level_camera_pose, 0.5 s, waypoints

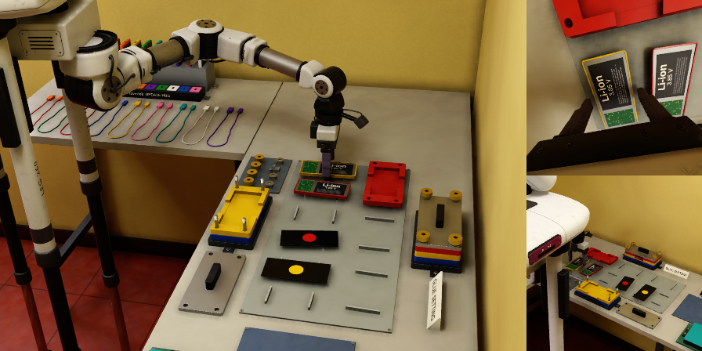R 132 900 1568, 0 100 0, -19 0 -98, 80. Base. Camera 929, -2 51 86, 100 4 0
R533725642500600500481500402080 B500500500

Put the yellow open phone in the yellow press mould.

R533726642500600500481500402040
